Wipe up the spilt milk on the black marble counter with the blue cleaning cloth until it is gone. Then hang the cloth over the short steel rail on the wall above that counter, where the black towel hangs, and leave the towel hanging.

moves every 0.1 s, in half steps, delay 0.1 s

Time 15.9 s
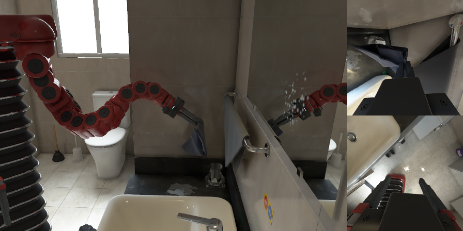C519 R392617385500600500427500432080e348549408 L524614547582558497558418498006e431599526

hold
hold
hold
hold
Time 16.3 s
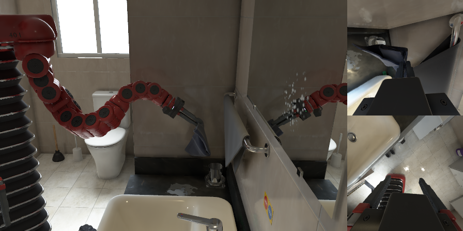C519 R392617385500600500427500432080e348549408 L524615547582558497558418498006e431599526

L497496501
hold
hold
hold
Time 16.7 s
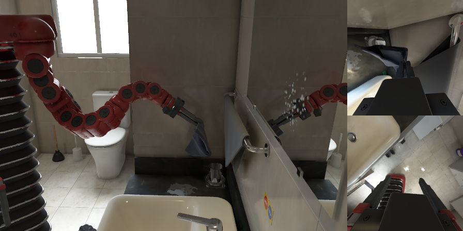C519 R392617385500600500427500432080e348549408 L524615547582558497558418498006e431599526

hold
hold
hold
hold
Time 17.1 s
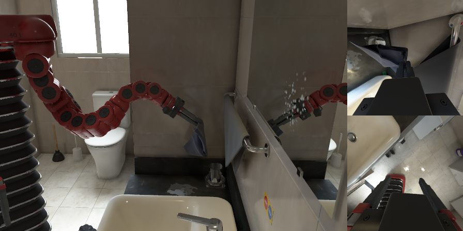C519 R392617385500600500427500432080e348549408 L524615547582558497558418498006e431599526

hold
hold
hold
hold
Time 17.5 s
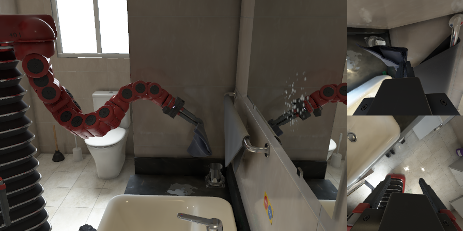C519 R392617385500600500427500432080e348549408 L524615547582558497558418498006e431599526

hold
hold
hold
hold
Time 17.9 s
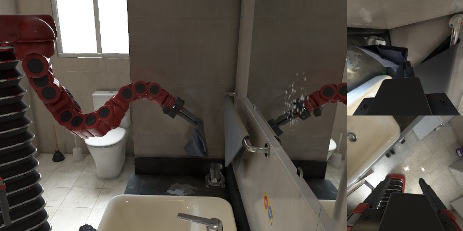C519 R392617385500600500427500432080e348549408 L524615547582558497558418498006e431599526

hold
hold
hold
hold
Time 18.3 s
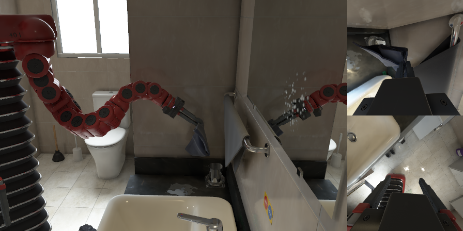C519 R392617385500600500427500432080e348549408 L524615547582558497558418498006e431599526

hold
hold
hold
hold
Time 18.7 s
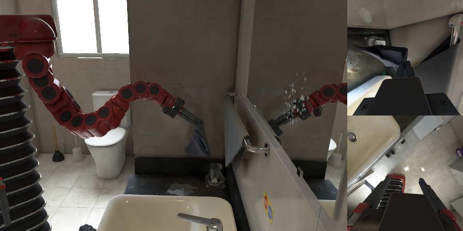C519 R392617385500600500427500432080e348549408 L524615547582558497558418498006e431599526

hold
hold
hold
hold
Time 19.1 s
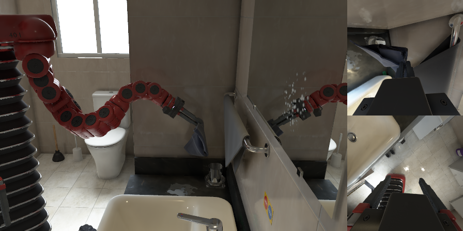C519 R392617385500600500427500432080e348549408 L524615547582558497558418498006e431599526

hold
hold
hold
L498522493500500500500
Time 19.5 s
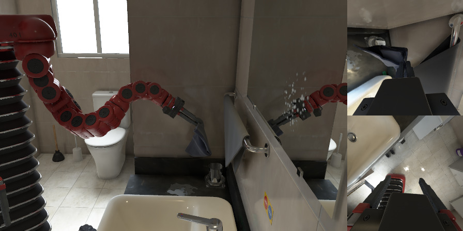C519 R392617385500600500427500432080e348549408 L524615547582558497558418498006e431599526

L499550485500500504500
L502584473501500509500
L502608465500500513500
L503626456499500515500
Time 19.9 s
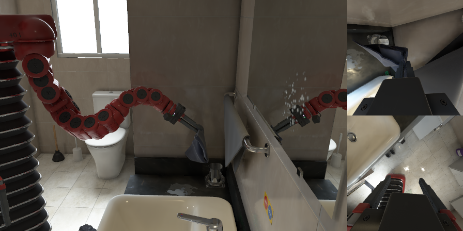C519 R392617385500600500427500432080e348549408 L524624544580560497560420498006e430602526

L501634456501500515500
L493638457501500515500
L486634463501500515500
L475624469498500516500
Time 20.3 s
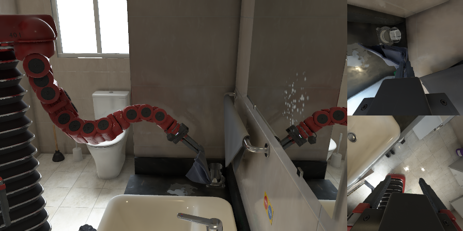C519 R392617385500600500427500432080e348549408 L525646537574568498567426497006e429611525

L468610484500500517500
L457600490500500517500
L450594496500500517500
L444590503499500519500
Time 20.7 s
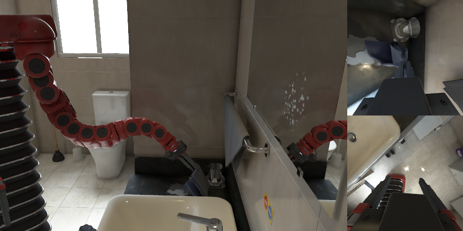C519 R392617385500600500427500432080e348549408 L520665534567574498574433497006e426619525

L440588506499500519500
L440586508499500519500
L437582509501502520500e480524501
L435568510501502520500
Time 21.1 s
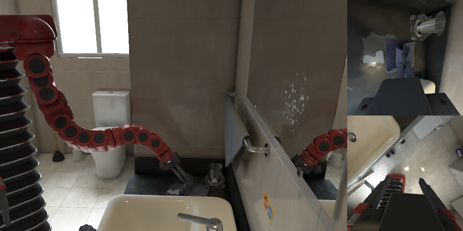C519 R392617385500600500427500432080e348549408 L509682535558582498582442497006e421626525

L432552511501500520500
L430534510499500519500
L429520512501500520500
L432508516502500518500
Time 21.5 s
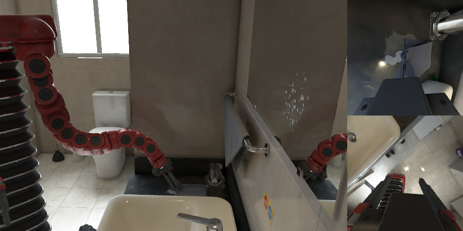C519 R392617385500600500427500432080e348549408 L498690537549587498587451497006e417628524

L431504515501500520500
L427502513501500520500
L426500511501500520500
L423500508501500520500
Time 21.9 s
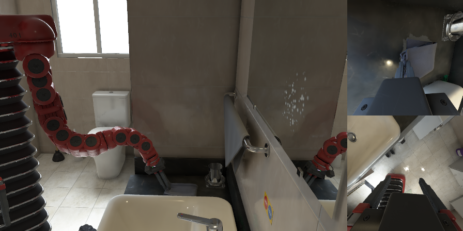C519 R392617385500600500427500432080e348549408 L486690539540592498592460496006e412628522

L424498508501500520500
L423498506501500522500
L425498506501500520500
L421498505501500522500
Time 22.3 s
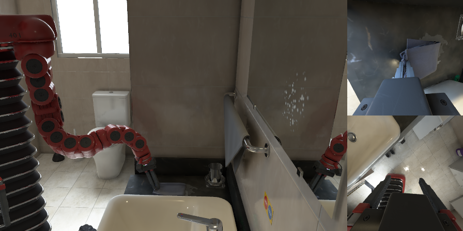C519 R392617385500600500427500432080e348549408 L476690540532595499595468496006e409628521

L421500505501500520500
L421498505501498522490e481494487
L423498506501500520500e485488482
L426498505501500520500e489482479
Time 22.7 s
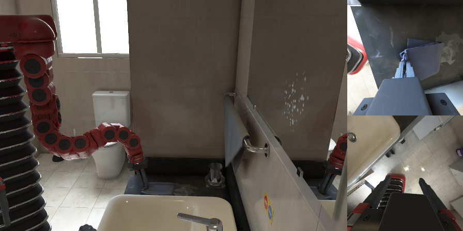C519 R392617385500600500427500432080e348549408 L463690541522598499597478496006e405628519

L432498505502500518500e491480478
L452498503501500515500
hold
hold
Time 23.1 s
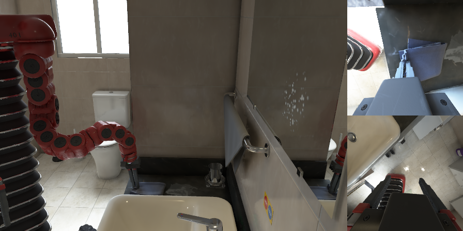C519 R392617384500600500427500432080e348549408 L453690541514599500599486496005e402625516

L496498500499500502500
L497498501
hold
L497498501499500502511
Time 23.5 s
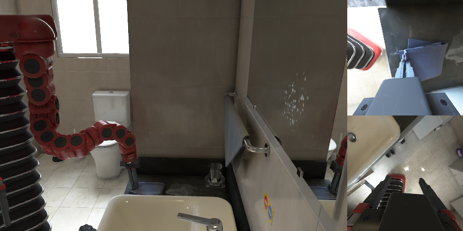C519 R392617385500600500427500432080e348549408 L452690541513599499599487496005e402625515

L496498500e508492495
L496496500500500504519e512488492
L496496500500500504500e512486492
L495494502500500504514e512484492
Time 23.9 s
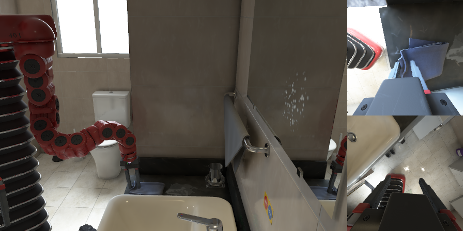C519 R392617385500600500427500432080e348549408 L452690541511599499599489496031e403624515

L495492502e511484493
L498482499499500502500e512476490
L500468494e512470485
L503458486e511468481
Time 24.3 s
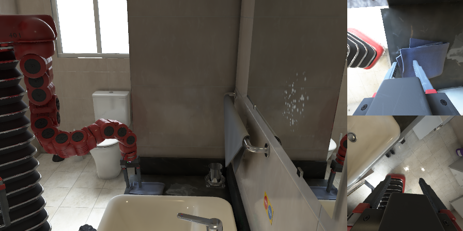C519 R392617385500600500427500432080e348549408 L451688541509600499599491496044e405619513

L504458478
L502468477
L500480483
hold
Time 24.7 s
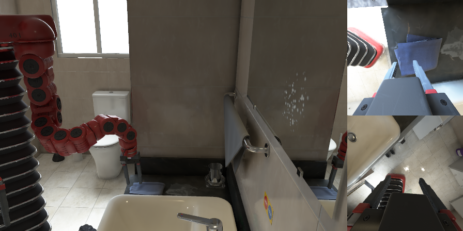C519 R392617384500600500427500432080e348549408 L452682538510600499599490496044e406616510

L498496499
hold
hold
L490510498
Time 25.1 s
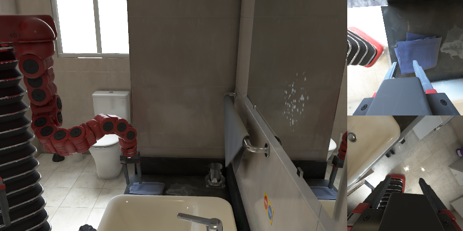C519 R392617385500600500427500432080e348549408 L452682537509600499600491496044e406615510

L483522494
L474534488e472522494
L473538488e468532499
L480534490e474530501
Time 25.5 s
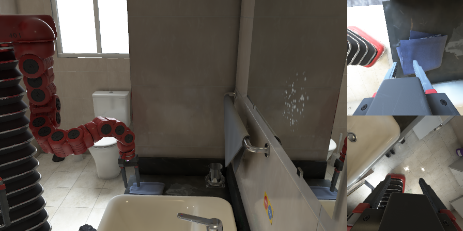C519 R392617385500600500427500432080e348549408 L449686536509600499600491496044e403617509

L487530495
L494528500
L497526501500500500487
L502516501
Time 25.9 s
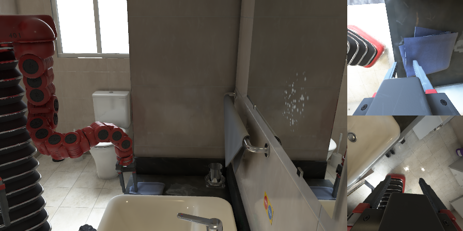C519 R392617384500600500427500432080e348549408 L448691535509600499600491496044e400621509

L506508502500500500479
L508504501501500503500
L508504501500500506485
L508502501499500508500
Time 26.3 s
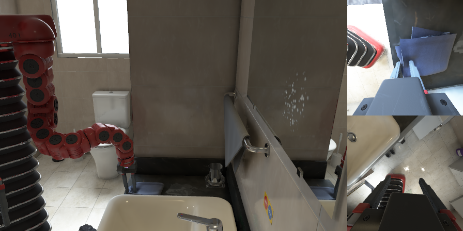C519 R392617384500600500427500432080e348549408 L449692535509600500599491496017e400622510

L508502501499500508495
L510502502500500506500
L510502502500500506494
L513502500500500504495
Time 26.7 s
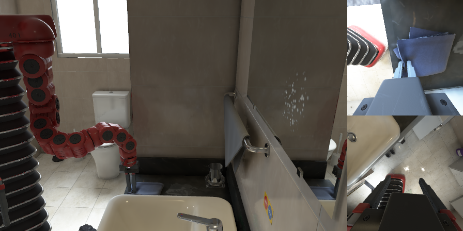C519 R392617384500600500427500432080e348549408 L450692535505600500600495496006e404622511

L511502500
hold
L506500500
L512486502499500497490
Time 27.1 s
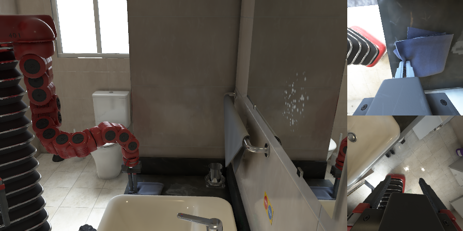C519 R392617384500600500427500432080e348549408 L452692535504600500600496497006e406622512

L521470506498500493500
L529452509499500491500
L533440508500500489500
L533438508500500489500
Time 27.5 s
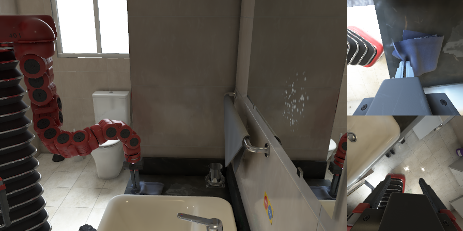C519 R392617385500600500427500432080e348549408 L456685536508600500600492497004e408619512

L531444507499500491500e521466495
L523460506500500494500e517472495
Le508482495
hold
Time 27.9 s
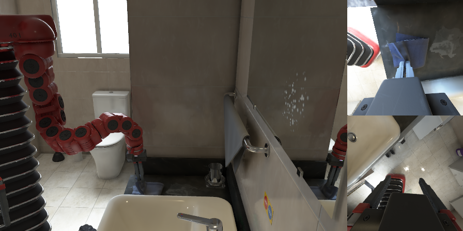C519 R392617385500600500427500432080e348549408 L460678536512599499599488497004e410615511

hold
hold
hold
hold
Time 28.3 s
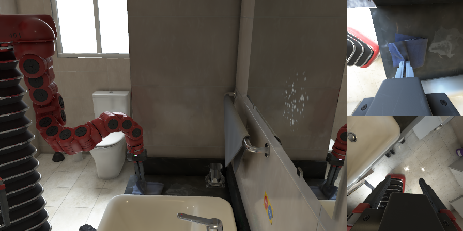C519 R392617385500600500427500432080e348549408 L460678536512599500599488496004e411615511

L518488504500500496500
L539476504499500491500
L570462507499500487500
L593456507498500482500
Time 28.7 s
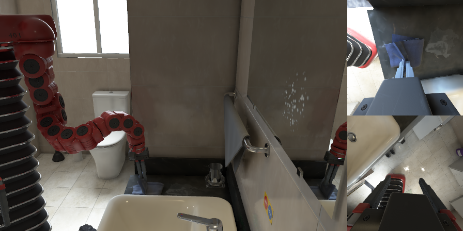C519 R392617384500600500427500432080e348549408 L464676536514599500599486497004e412614512

L612466507499500478500
L621484506498500476500
L622508505497500473500
L620526504498502471500
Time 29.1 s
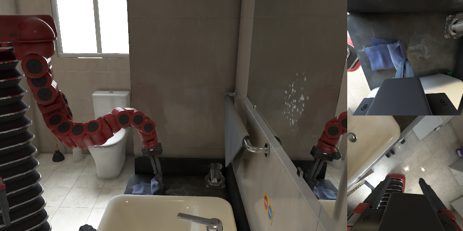C519 R392617385500600500427500432080e348549408 L485672538525597500597475497004e423612518

L619536501498502471500
L617540501497502469500
L613534501497500469500
L606526501495500468500
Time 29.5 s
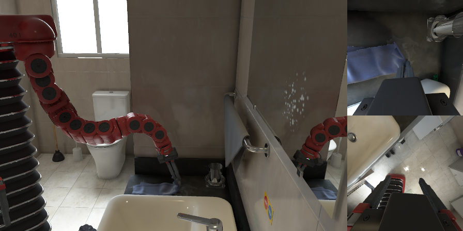C519 R392617385500600500427500432080e348549408 L503678538537593500593463496004e428615526

L601512503495500468500
L595498503495502468500
L579464506497502467500
L559434507497500469500
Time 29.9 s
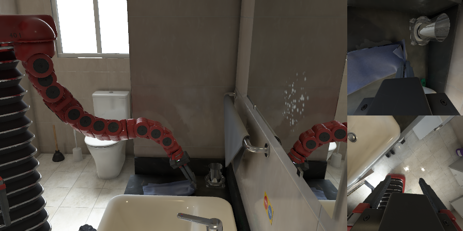C519 R392617385500600500427500432080e348549408 L520681539551586499586449497004e435617535

L535408502498500471500
L519394505499500474500
L508388507500500477500
L501386509499500478500
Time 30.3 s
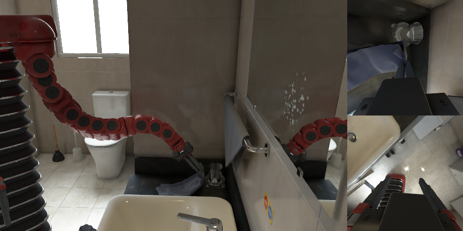C519 R392617385500600500427500432080e348549408 L527664540565576497576435497004e433614533

L496382511501498481500
L493374512501498481500
L491366512501498481500
L490362511501500481500
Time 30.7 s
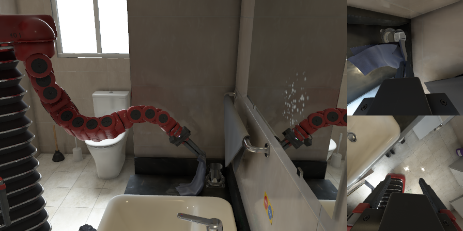C519 R392617385500600500427500432080e348549408 L526646542572569497569428498004e431610529

L487362512501500481500
L487366512501500481500
L490382511500500483500
L491408507499500487500e506476496
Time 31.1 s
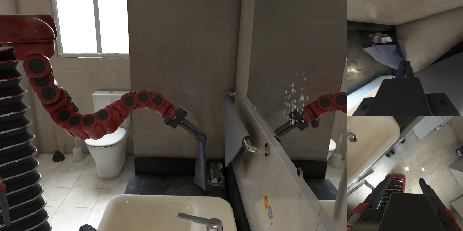C519 R392617385500600500427500432080e348549408 L524624544579561497561421498004e430602525

L494438504e508490503
hold
hold
hold
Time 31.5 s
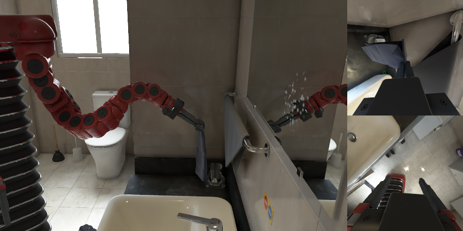C519 R392617385500600500427500432080e348549408 L524615545582557497557418498004e430599524

hold
hold
hold
hold
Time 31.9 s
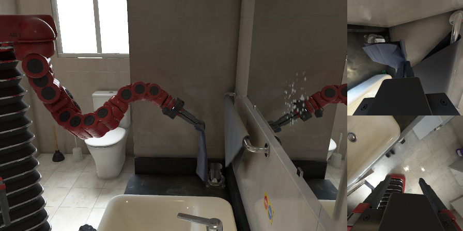C519 R392617385500600500427500432080e348549408 L524615545582557497557418498004e431599524

L496496500
hold
hold
L498496499
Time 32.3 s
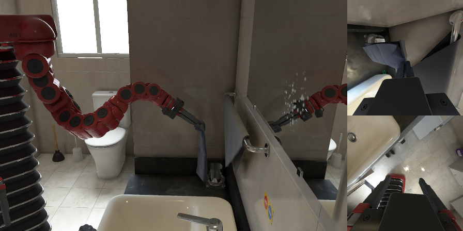C519 R392617385500600500427500432080e348549408 L523615544582557497557418498004e430599524

hold
hold
hold
hold
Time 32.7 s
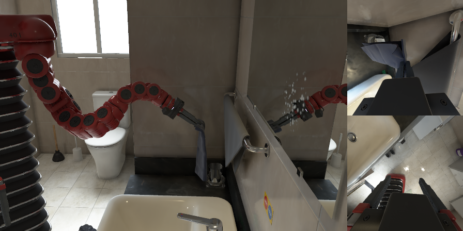C519 R392617385500600500427500432080e348549408 L523615544582557497557418498004e430599524

hold
hold
hold
hold
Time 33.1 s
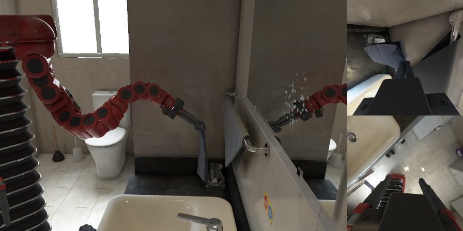C519 R392617385500600500427500432080e348549408 L523615544582557497557418498004e430599524

hold
hold
hold
hold
